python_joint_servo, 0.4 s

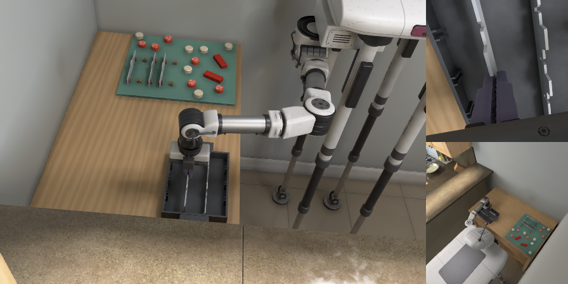R joints -91 96 88 82 82 93 99, 621 436 66, 0 -4 -100, -100 2 0, 2. Torso joints 598. Base. Camera 602 1287 1140, -4 -68 -74, -100 -3 8
arm.servo_j([-1.584, 1.683, 1.541, 1.437, 1.428, 1.620, 1.731])
arm.gripper.move(0.002)
torso.move(0.598)
base.move(0.000, 0.000, 0.000)

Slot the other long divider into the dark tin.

arm.servo_j([-1.585, 1.673, 1.550, 1.438, 1.437, 1.609, 1.732])
arm.gripper.move(0.000)
